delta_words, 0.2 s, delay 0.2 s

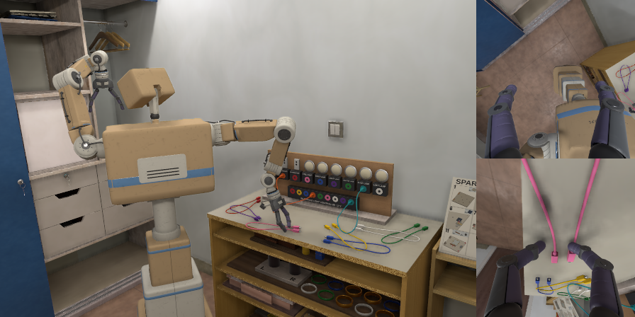R 190 723 1612, 33 93 -17, 46 0 89, 36, tips 0 -25 146, 0 28 146. L -644 153 1809, -4 99 15, 95 -1 30, 126, tips 0 75 146, 0 -74 147. Base. Camera 741, -1 23 97, 100 5 0

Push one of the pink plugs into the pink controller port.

R right 29 down 1 near 16 close 7t500504500i500496500 L right 0 B500500500
